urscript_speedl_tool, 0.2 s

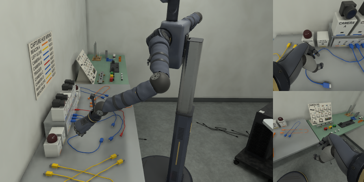R 149 535 1828, -34 85 -39, -75 0 66, 17, tips 15 24 125, 15 70 125, 6 44 74, -10 40 66, -21 39 59. L -259 680 1002, -7 85 52, 91 -16 38, 16, tips 14 -25 124, 15 -68 125, 7 -44 74, -10 -40 66, -22 -39 60. Base. Camera 776, 2 40 92, 100 -5 0

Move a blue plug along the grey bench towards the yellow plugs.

speedl(in_tool([0.000, 0.000, 0.000, 0.00, 0.00, 0.00]), a=5) # right
rq_move(209) # right
set_thumb([0.000, 0.000, 0.000]) # right
set_index([0.000, 0.000, 0.000]) # right
set_middle([0.000, 0.000, 0.000]) # right
set_ring([0.000, 0.000, 0.000]) # right
set_little([0.000, 0.000, 0.000]) # right
speedl(in_tool([-0.050, 0.032, -0.005, -0.05, 0.04, 0.33]), a=5) # left
rq_move(211) # left
set_thumb([0.000, 0.000, 0.000]) # left
set_index([0.000, 0.000, 0.000]) # left
set_middle([0.000, 0.000, 0.000]) # left
set_ring([0.000, 0.000, 0.000]) # left
set_little([0.000, 0.000, 0.000]) # left
set_base([0.000, 0.000, 0.00])
